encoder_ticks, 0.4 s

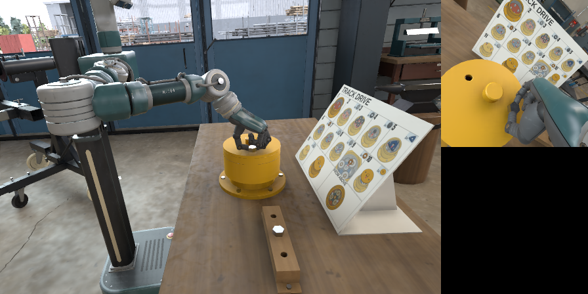R joints 63 92 -64 118 67 -60 42, 470 -380 131, -1 1 -100, 99 -14 -1, 8, tips 18 31 107, 18 63 108, 6 44 68, -10 40 60, -21 39 54. Torso joints 632. Base. Camera 305 -1056 453, 10 91 -40, 99 -13 -6
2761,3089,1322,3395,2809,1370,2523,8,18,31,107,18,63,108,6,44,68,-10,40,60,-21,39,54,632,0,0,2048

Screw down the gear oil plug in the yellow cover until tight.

2887,2930,1222,3412,2632,931,3134,0,20,54,92,23,38,92,7,44,64,-10,41,57,-21,40,52,629,0,0,2048
